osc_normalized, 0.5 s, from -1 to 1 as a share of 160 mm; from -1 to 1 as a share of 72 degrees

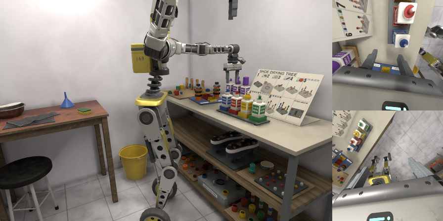R 407 -225 1345, 0 0 -100, 0 -100 0, 110. L 475 202 981, 1 -1 -100, -90 -43 -1, 56. Base. Camera 281 -1269 1231, -17 94 -30, 99 17 -4

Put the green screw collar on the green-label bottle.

[0.000, 0.000, 0.000, 0.000, 0.000, 0.000, -1.00, -0.243, 0.647, -0.041, 0.002, 0.003, 0.284, -0.02, 0.000, 0.000, 0.000]
